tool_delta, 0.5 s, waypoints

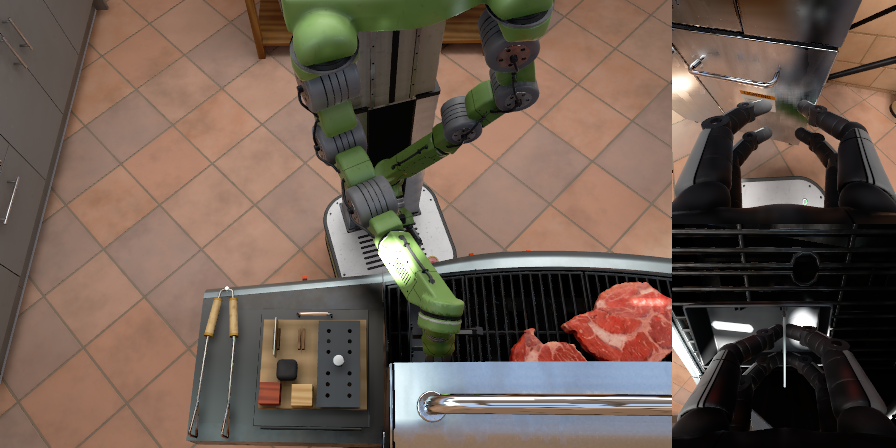R 167 1336 320, 7 100 -2, 0 -2 -100, 0, tips 18 -5 146, 18 7 146, -18 6 146, -18 -6 146. L 132 1650 667, 17 50 -85, -98 0 -19, 28, tips 18 22 147, 18 -22 147, -18 -22 147, -18 22 147. Base. Camera 2318, -4 90 43, 100 4 0

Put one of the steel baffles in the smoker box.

R501500512499501500500t500525484i500463474m500462472r500537473 L500500500500500500501t500500500i500500500m500500500r500500500 B500500500
